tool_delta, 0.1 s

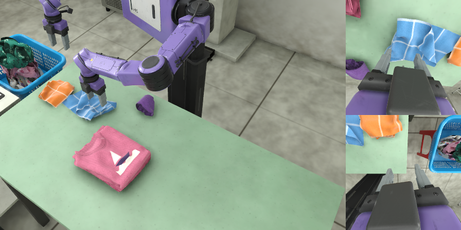R -514 892 1182, -5 100 -7, -92 -2 39, 60. L -323 976 921, 1 100 0, -82 0 58, 64. Base. Camera 1835, 0 76 65, 100 0 0

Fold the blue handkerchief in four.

R500500500 L513510500499501505509 B500500500
